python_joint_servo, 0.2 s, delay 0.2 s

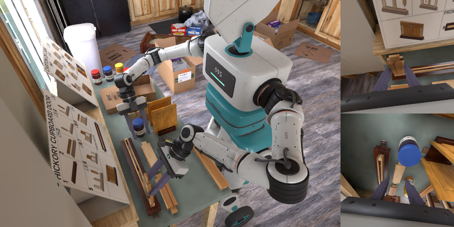R joints 60 42 -61 96 -86 77 -49, 470 -90 902, -4 56 -83, -100 -8 0, 56. L joints 102 50 -112 126 -134 69 -91, 525 199 947, 65 1 -76, 3 -100 0, 45. Torso joints 363. Base. Camera 594 627 1705, -26 -68 -69, -92 39 -4
right.servo_j([1.039, 0.738, -1.058, 1.683, -1.503, 1.337, -0.851])
right.gripper.move(0.056)
left.servo_j([1.773, 0.879, -1.961, 2.193, -2.341, 1.205, -1.582])
left.gripper.move(0.045)
torso.move(0.363)
base.move(0.000, 0.000, 0.000)

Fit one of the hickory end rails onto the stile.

left.servo_j([1.771, 0.881, -1.963, 2.196, -2.345, 1.205, -1.580])
left.gripper.move(0.062)
